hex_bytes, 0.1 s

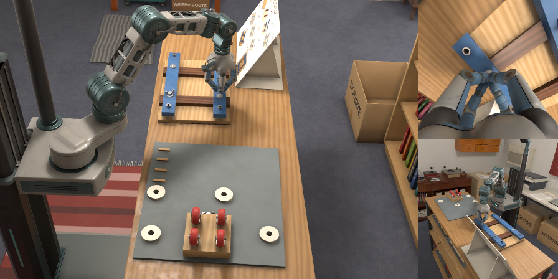R 69 1213 1651, -1 100 0, -10 0 99, 6, tips 0 -11 158, 13 0 157, 0 14 157, -14 0 158. Base. Camera 1308, 2 67 75, 100 -2 0

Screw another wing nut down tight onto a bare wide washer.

7FD805826800800800FFF800800800800800800800800800800800800800800800
